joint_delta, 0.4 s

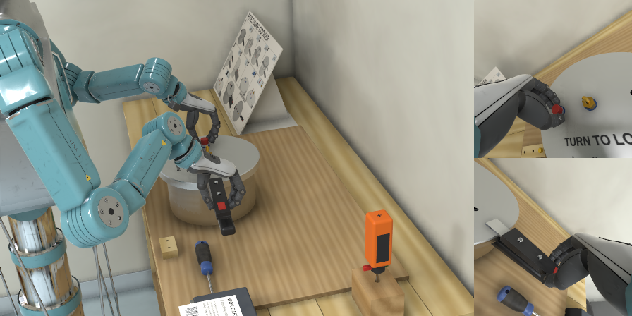R joints 15 28 -45 116 -2 -84 60, 401 -160 158, 0 0 -100, 98 -18 0, 27, tips 15 25 124, 21 66 126, 5 67 125. L joints 21 19 -42 105 -3 -85 57, 454 142 167, -1 -1 -100, -97 -23 1, 21, tips 16 -29 124, 24 -65 125, 6 -65 125. Torso joints 479. Base. Camera 34 -1503 994, 26 85 -46, 94 -33 -7

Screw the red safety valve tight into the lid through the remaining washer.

R500500500500500500500485t503520494i499486496m499494498 L500480499491465471530497t499498500i500503500m500502500
